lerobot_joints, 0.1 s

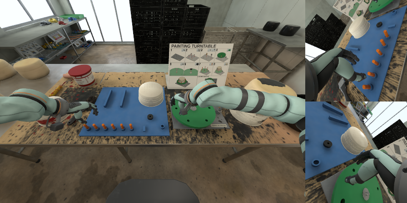R joints 71 63 -61 126 78 -82 81, 465 -121 960, 0 0 -100, 91 42 0, 52, tips 13 8 105, 20 72 106, 5 72 105. L joints 89 105 -93 136 84 -42 43, 402 283 973, 0 0 -100, -88 48 0, 40, tips 13 -13 105, 20 -66 105, 5 -66 105. Torso joints 238. Base. Head 0 40. Camera 146 1 1362, 67 0 -74, 0 -100 0
{"right_j1.pos": 70.9, "right_j2.pos": 63.3, "right_j3.pos": -61.1, "right_j4.pos": 126.2, "right_j5.pos": 77.7, "right_j6.pos": -82.3, "right_j7.pos": 81.2, "right_grip.pos": 64, "right_thumb_x.pos": 12.8, "right_thumb_y.pos": 7.6, "right_thumb_z.pos": 104.6, "right_index_x.pos": 20.1, "right_index_y.pos": 72.4, "right_index_z.pos": 105.6, "right_middle_x.pos": 5.5, "right_middle_y.pos": 71.9, "right_middle_z.pos": 105.2, "left_j1.pos": 89.0, "left_j2.pos": 105.2, "left_j3.pos": -92.7, "left_j4.pos": 136.5, "left_j5.pos": 84.0, "left_j6.pos": -42.0, "left_j7.pos": 43.3, "left_grip.pos": 50, "left_thumb_x.pos": 12.6, "left_thumb_y.pos": -12.9, "left_thumb_z.pos": 104.7, "left_index_x.pos": 20.0, "left_index_y.pos": -65.8, "left_index_z.pos": 105.4, "left_middle_x.pos": 5.2, "left_middle_y.pos": -65.6, "left_middle_z.pos": 105.2, "t1.pos": 238.2, "forward.pos": 0.0, "left.pos": 0.0, "turn_left.pos": 0.0, "pan.pos": 0.0, "tilt.pos": 40.1}

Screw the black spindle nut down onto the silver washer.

{"right_j1.pos": 74.7, "right_j2.pos": 51.6, "right_j3.pos": -64.6, "right_j4.pos": 121.9, "right_j5.pos": 75.1, "right_j6.pos": -87.7, "right_j7.pos": 87.6, "right_grip.pos": 63, "right_thumb_x.pos": 12.9, "right_thumb_y.pos": 8.1, "right_thumb_z.pos": 104.5, "right_index_x.pos": 20.1, "right_index_y.pos": 69.4, "right_index_z.pos": 105.6, "right_middle_x.pos": 5.5, "right_middle_y.pos": 69.9, "right_middle_z.pos": 105.2, "left_j1.pos": 89.0, "left_j2.pos": 105.4, "left_j3.pos": -92.7, "left_j4.pos": 136.6, "left_j5.pos": 84.0, "left_j6.pos": -41.9, "left_j7.pos": 43.2, "left_grip.pos": 50, "left_thumb_x.pos": 11.9, "left_thumb_y.pos": -13.1, "left_thumb_z.pos": 104.7, "left_index_x.pos": 20.0, "left_index_y.pos": -65.6, "left_index_z.pos": 104.6, "left_middle_x.pos": 5.2, "left_middle_y.pos": -65.4, "left_middle_z.pos": 105.2, "t1.pos": 238.3, "forward.pos": 0.0, "left.pos": 0.0, "turn_left.pos": 0.0, "pan.pos": -0.1, "tilt.pos": 40.1}
